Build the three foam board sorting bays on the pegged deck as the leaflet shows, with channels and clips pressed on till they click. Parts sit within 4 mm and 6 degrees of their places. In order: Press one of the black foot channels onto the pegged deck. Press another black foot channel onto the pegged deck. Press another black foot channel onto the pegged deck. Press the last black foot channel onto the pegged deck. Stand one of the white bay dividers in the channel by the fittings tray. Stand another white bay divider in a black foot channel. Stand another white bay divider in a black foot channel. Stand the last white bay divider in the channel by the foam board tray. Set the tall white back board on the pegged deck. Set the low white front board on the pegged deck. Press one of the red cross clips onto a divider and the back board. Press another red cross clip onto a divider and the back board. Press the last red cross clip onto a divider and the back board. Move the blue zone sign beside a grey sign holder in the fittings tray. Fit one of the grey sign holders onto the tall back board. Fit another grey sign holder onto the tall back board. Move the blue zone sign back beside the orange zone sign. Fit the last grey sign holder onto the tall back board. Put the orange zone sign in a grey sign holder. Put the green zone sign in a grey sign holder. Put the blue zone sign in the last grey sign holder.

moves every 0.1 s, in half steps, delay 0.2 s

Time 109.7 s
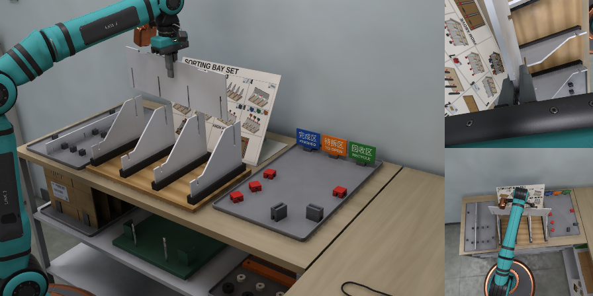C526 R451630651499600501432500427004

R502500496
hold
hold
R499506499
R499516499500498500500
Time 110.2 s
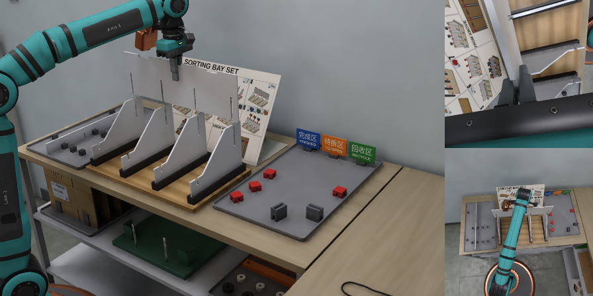C526 R454631648500600500437500422004

R499522499
R497524500
R497522500
R497520500
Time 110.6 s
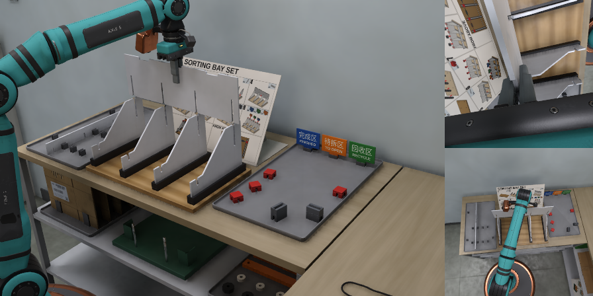C526 R454634648500600500438500422004

R497512500
hold
R496500498
hold
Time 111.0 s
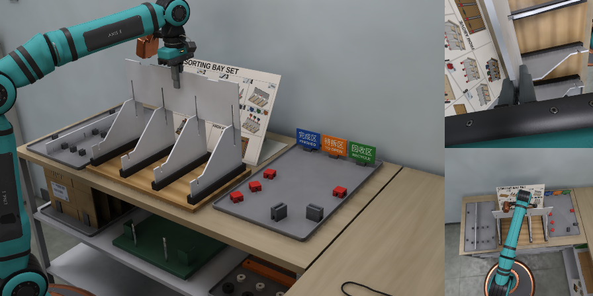C526 R454638648500600500438500422004

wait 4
R496496498
hold
hold
hold
R497500500
R497512500
R497528500
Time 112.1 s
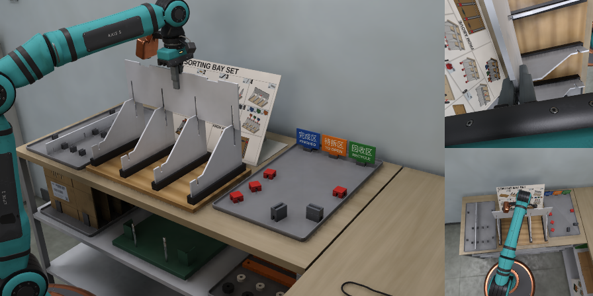C526 R454638648500600500438500422004

R496550498
R497568500
R497580500
R497584500
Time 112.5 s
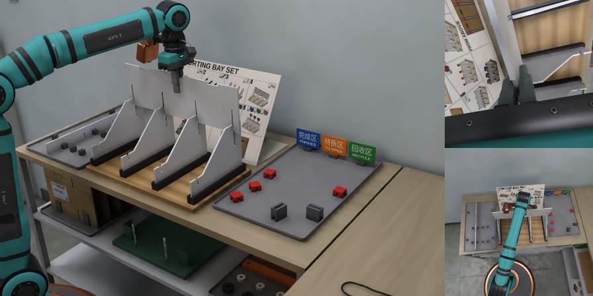C526 R454643648500600500438500422004

R499584499
R497582497
R496572498
R496558498
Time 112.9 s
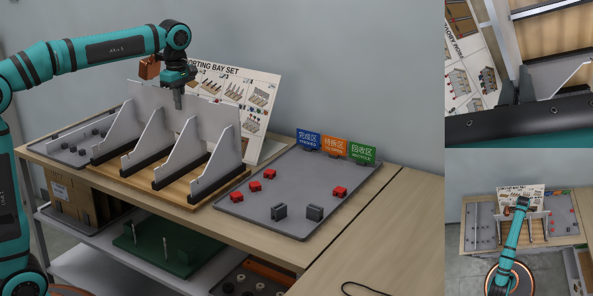C526 R454657648500600500438500422004

R497542500
R497530500
R497516500
hold
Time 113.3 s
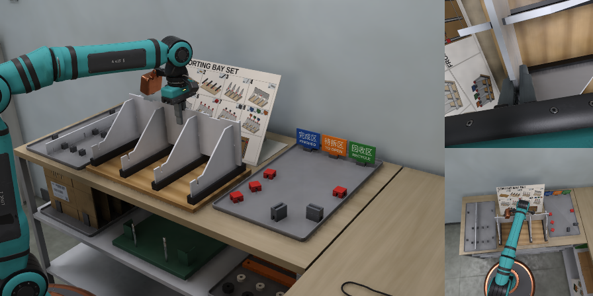C526 R454669648500600500438500422004

hold
hold
hold
R499500499500500500514
hold
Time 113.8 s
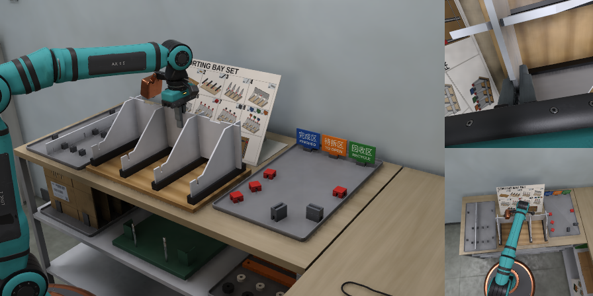C526 R454671648500600500438500422004

hold
hold
R496488498
R496472498
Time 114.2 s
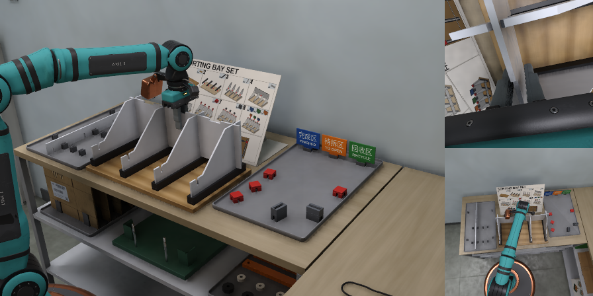C526 R454671648500600500438500422018

R497448500
R497422500
R496404501
R493398501500502500500
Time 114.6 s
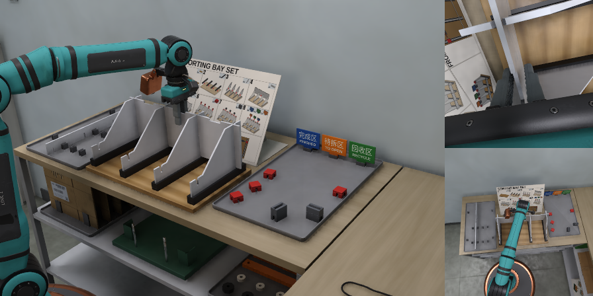C526 R454666648500600500438500422018

R480412511500508500505
R460434524500518500500
R432460545500532500500
R405482565500546500500
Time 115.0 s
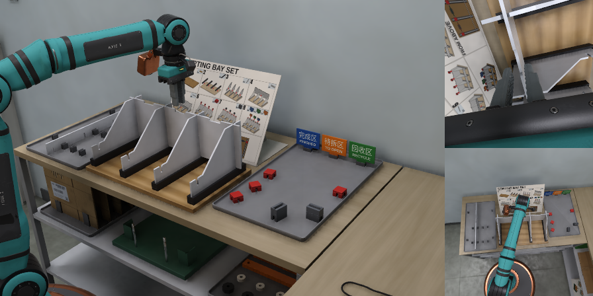C526 R452650649500600500436500424018

R383502580500554500500
R372514586500560500500
R369522589503562500500
R367520590503562500500
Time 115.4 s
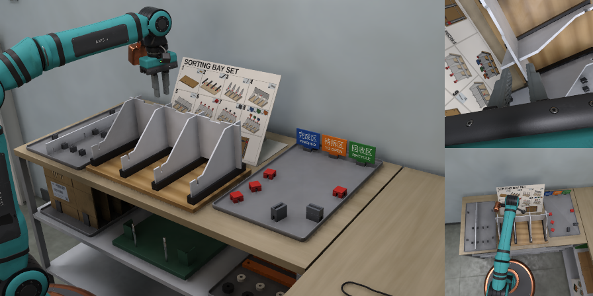C526 R437648661500600499418500443023

R367520590503562500500
R366516591501562501500
R367520590501562501500
R367526590501562501500
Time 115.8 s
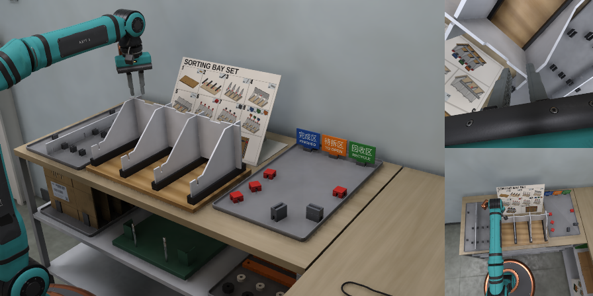C526 R414651677501600500403501477023

R372538589501560501500
R373550587501560501500
R376558584501558501500
R378564583503558500500
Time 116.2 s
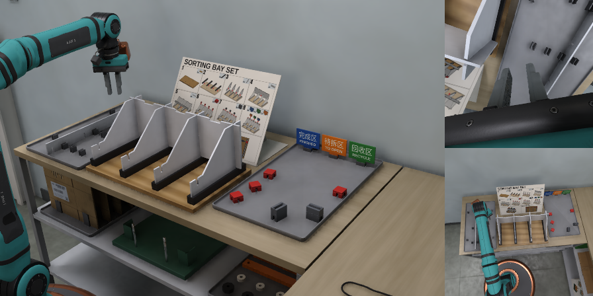C526 R392657692501600499401501514023

R382562579503556500500
R391562574501552501500
R409550561501542501500
R435538545501530501500
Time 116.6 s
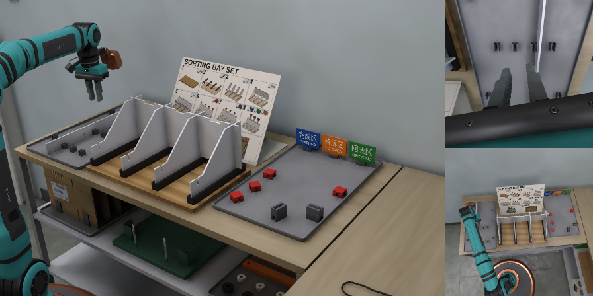C526 R372667707501600499411501546023

R460522527501518501500
R481510512501510501500
hold
hold
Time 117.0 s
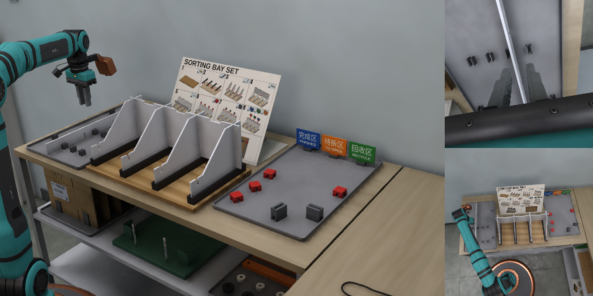C526 R361674714501600500421501561023

hold
R500498497
hold
R502498496
R504498496
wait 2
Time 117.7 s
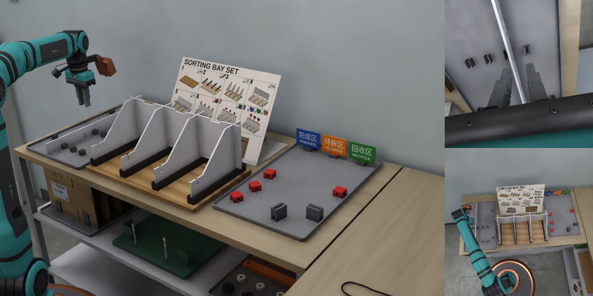C526 R361674715500600500422500562023

hold
R503512494
R507528490
R515556486
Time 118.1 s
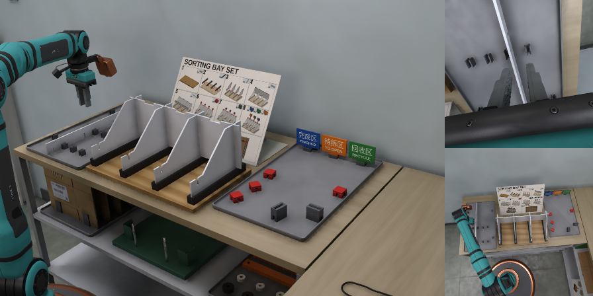C526 R361674714500600500422500562023

R519576485
R517588486
R512582489
R507562493
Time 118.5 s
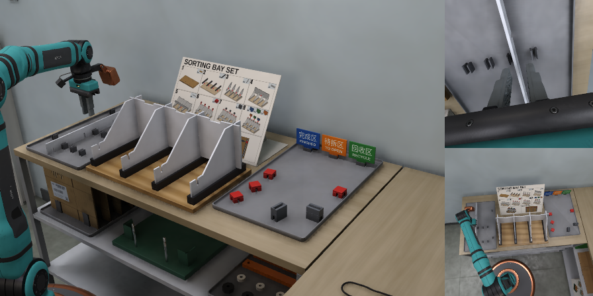C526 R364684713500600500422500562023

R503540494
hold
R500506497
hold
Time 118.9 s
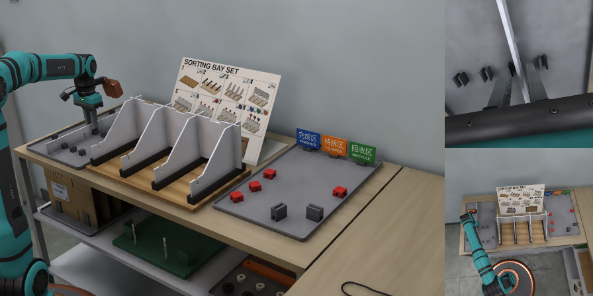C526 R365695712500600500422500562023

R500498500500500500477
hold
hold
hold
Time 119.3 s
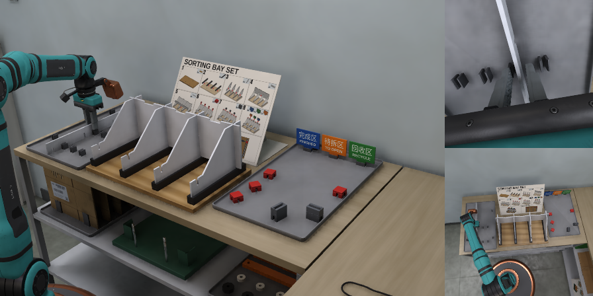C526 R365696712500600500422500562010

R500496497
R500484497
R500470497
R500446497
R500428497
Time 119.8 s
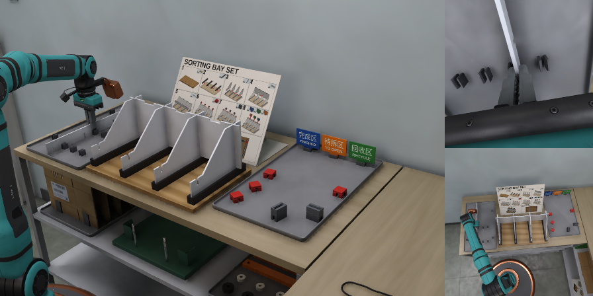C526 R365695712500600500422500562004

R500430497
R500444497
R500468497
hold
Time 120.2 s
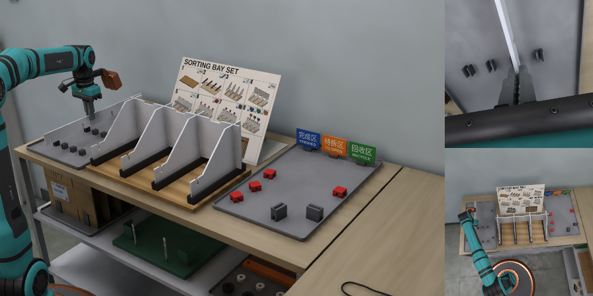C526 R365685712500600500422500562004

hold
hold
R503492492500496500500
R510484482500492500500
R525474454501482499500
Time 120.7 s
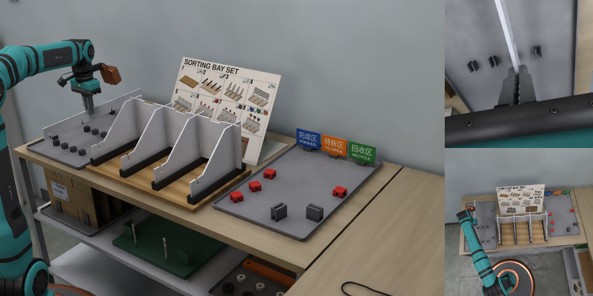C526 R365681712500600500422500562004

R543466426501470499500
R559456394500458500500
R568450374500450500500
R571446363500446500500
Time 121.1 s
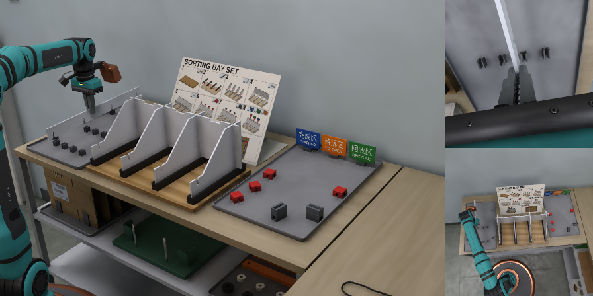C526 R369678705500600500416500554004

R572446358500444500500
R572446358499442499500
R572448358499442499500
R572450358499442499500
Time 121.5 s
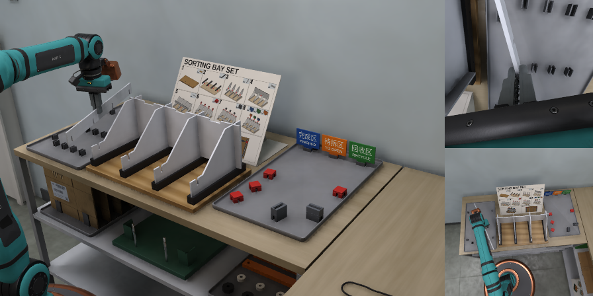C526 R380669683500600501403499526004

R573454356499442499500
R577466355499442499500
R580480355497440497500
R586500358497440497500
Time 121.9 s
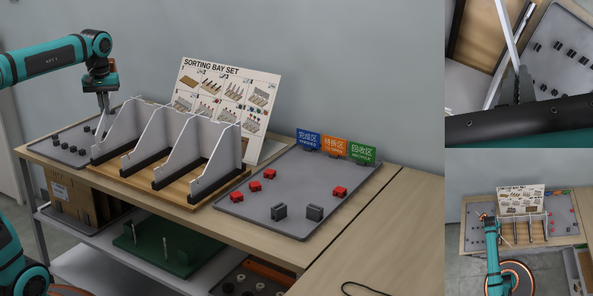C526 R393661659499600501400499491004

R591516361497440497500
R598532368497442497500
R605544378497444497500
R605550392496448498500
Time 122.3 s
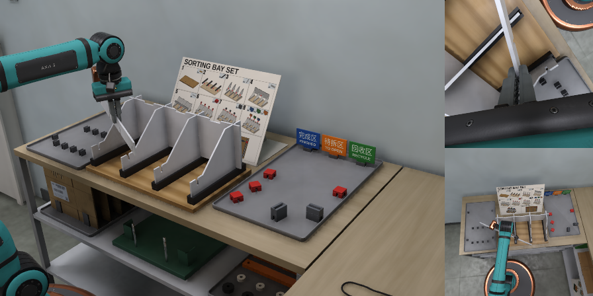C526 R407660635500600501410500456004

R599550406497452500500
R580540430497462500500
R555528451499474499500
R532514473
